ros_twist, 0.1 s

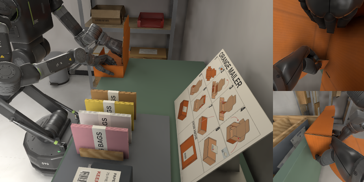R 472 -104 848, 76 1 -65, -2 100 0, 7, tips 14 38 122, 21 59 125, 4 61 124, -12 59 122, -27 60 109. L 506 59 865, 32 50 -80, -89 46 -6, 0, tips 14 -41 122, 17 -52 123, 7 -45 62, -10 -43 56, -22 -41 51. Base. Camera 699 -1024 1370, -8 82 -56, 99 11 1

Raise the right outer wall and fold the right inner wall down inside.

right_twist: {linear: {x: -0.001, y: 0.003, z: -0.026}, angular: {x: 0.04, y: -0.03, z: 0.02}}
right_gripper: {position: 0.000}
right_thumb: {thumb_x: 0.000, thumb_y: 0.000, thumb_z: 0.000}
right_index: {index_x: 0.000, index_y: 0.000, index_z: 0.000}
right_middle: {middle_x: 0.000, middle_y: 0.000, middle_z: 0.000}
right_ring: {ring_x: 0.000, ring_y: 0.000, ring_z: 0.000}
right_little: {little_x: 0.000, little_y: 0.000, little_z: 0.000}
left_twist: {linear: {x: 0.000, y: 0.000, z: 0.000}, angular: {x: 0.00, y: 0.00, z: 0.00}}
left_gripper: {position: 0.000}
left_thumb: {thumb_x: 0.000, thumb_y: 0.000, thumb_z: 0.000}
left_index: {index_x: 0.000, index_y: 0.000, index_z: 0.000}
left_middle: {middle_x: 0.000, middle_y: 0.000, middle_z: 0.000}
left_ring: {ring_x: 0.000, ring_y: 0.000, ring_z: 0.000}
left_little: {little_x: 0.000, little_y: 0.000, little_z: 0.000}
cmd_vel: {linear: {x: 0.000, y: 0.000}, angular: {z: 0.00}}
